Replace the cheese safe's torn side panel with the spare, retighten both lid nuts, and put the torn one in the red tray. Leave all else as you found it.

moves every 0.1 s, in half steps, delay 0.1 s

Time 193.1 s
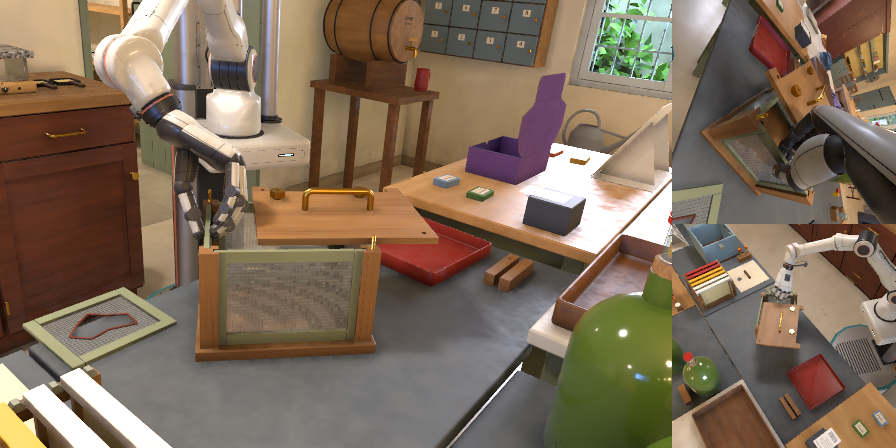C522 R453595467503592461595510531005t521553677i530581679m506578678r482574673l461576655e429489571

Rt500498500i500502500m500502500r500503500l500504500
Rt500492500i500508500m500509500r500510500l501509500
Ri500509499m500511499r501511499l500509500
Ri500504499m500507500r500510500l500509500
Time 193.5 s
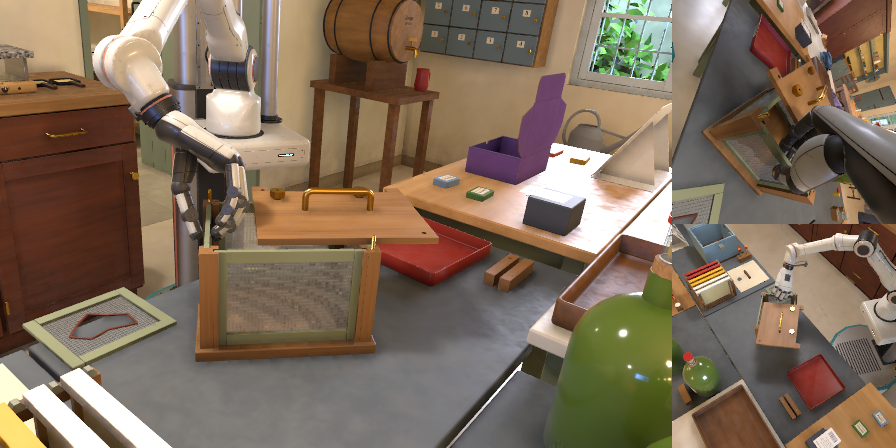C522 R453595467503592461595510531016t521548677i530587679m506585678r482582673l461583655e428490571

Rm500501500r500505500l500507500
R500492502
R500484502l500502500
R502470502500502500500
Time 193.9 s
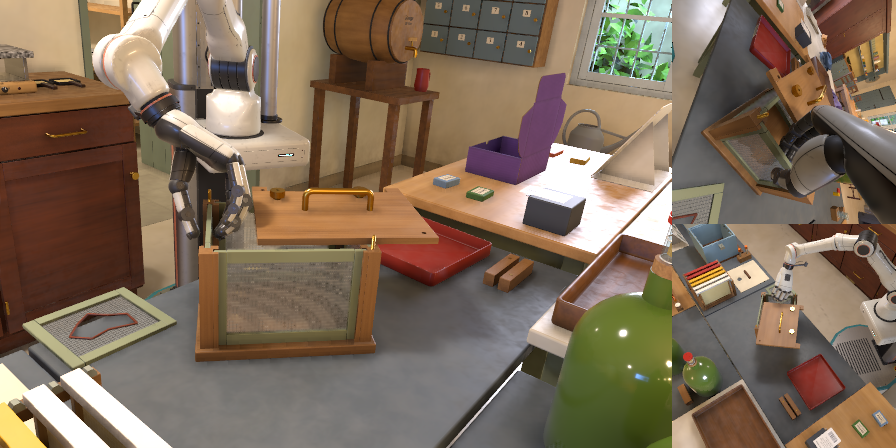C522 R453594467503592461595510531022t521545677i530589678m506588678r482589673l461592655e428489571

R506456502
R514444505502510498500t500494500i500505500m500506500r500506500l500506500
R525438510504520496500i500506500l500507500
R539442514506530494500t500495500m500505500r500505500
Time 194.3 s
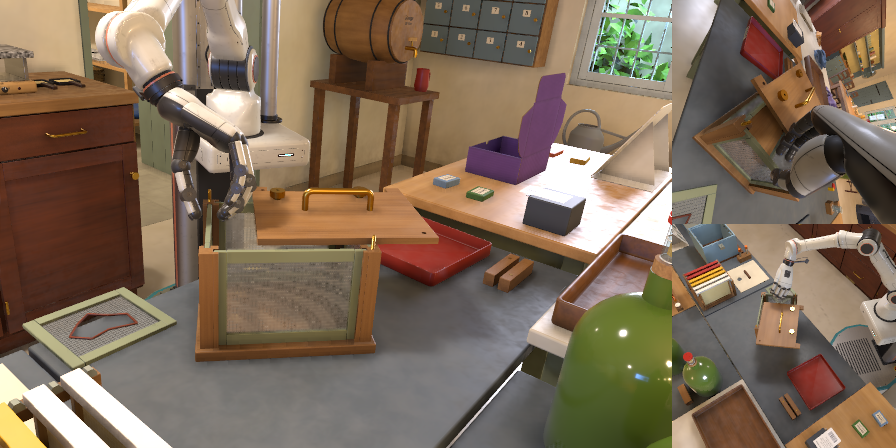C522 R455584468502593462596508525028t521542677i530591678m506591678r482592673l461595655e429486574

R551448515508542493500
R557458518511548491500
R559466520511550491500
R559470520511550491500
